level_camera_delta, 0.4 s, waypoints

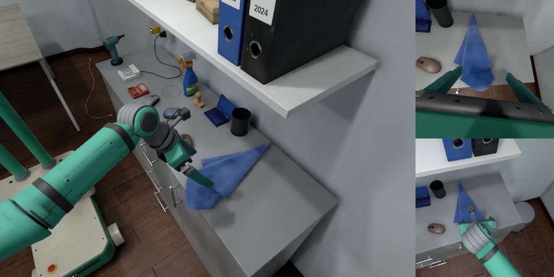R -25 614 439, 48 86 15, 40 -7 -91, 128. Camera 779, 0 74 67, 100 0 0

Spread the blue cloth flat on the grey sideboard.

R502505501500506501493
